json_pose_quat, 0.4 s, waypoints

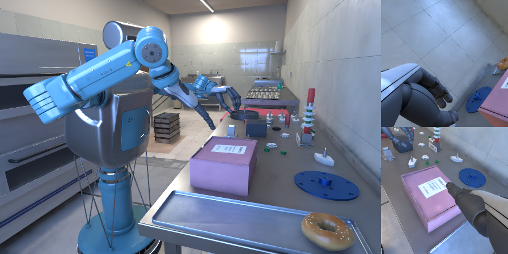R 531 -324 236, -45 25 -85, 80 54 -27, 29, tips 56 104 74, 27 143 97, 4 153 102. L 614 70 210, 53 -24 -81, -73 34 -59, 16, tips 15 -31 124, 21 -62 126, 4 -62 126. Base. Camera 796 -866 380, -36 90 -26, 93 37 -2
{"right": {"position": [0.531, -0.324, 0.236], "rotation": [0.270, -0.482, -0.834, 0.005], "gripper": 0.029, "thumb": [0.056, 0.104, 0.074], "index": [0.027, 0.143, 0.097], "middle": [0.004, 0.153, 0.102]}, "left": {"position": [0.614, 0.070, 0.210], "rotation": [0.167, -0.512, 0.802, -0.259], "gripper": 0.016, "thumb": [0.015, -0.031, 0.124], "index": [0.021, -0.062, 0.126], "middle": [0.004, -0.062, 0.126]}, "base": [0.000, 0.000, 0.000]}

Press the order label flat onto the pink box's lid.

{"done": true}
